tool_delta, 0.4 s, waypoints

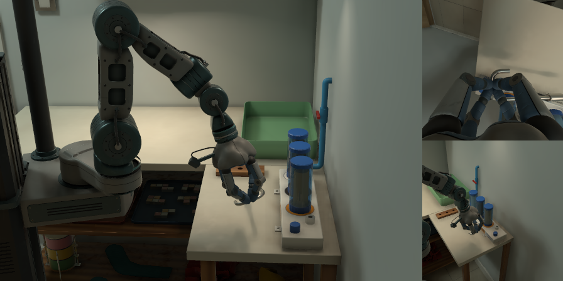R 74 698 1249, 32 94 -15, 56 -6 83, 3, tips 0 -11 153, 11 0 154, 0 11 154, -11 0 154. Base. Camera 812, -1 40 92, 100 3 0

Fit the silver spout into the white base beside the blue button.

R426482455499459467497t500519487i469500475m500469475r531500475 B500500500
